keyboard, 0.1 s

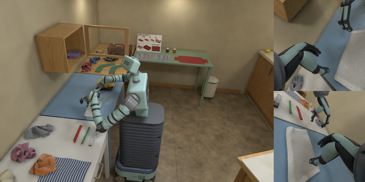R -363 1120 1615, -13 98 -14, -77 -19 -61, 54, tips 13 6 105, 18 72 105, 3 73 106. L -438 1105 1470, -18 98 10, 82 21 -53, 54, tips 13 -6 104, 18 -72 105, 3 -72 105. Base. Camera 1227, 3 54 84, 100 -5 0

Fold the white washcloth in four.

R> d5 s1 i1 q2 l1 L> f1 w5 e3 l1
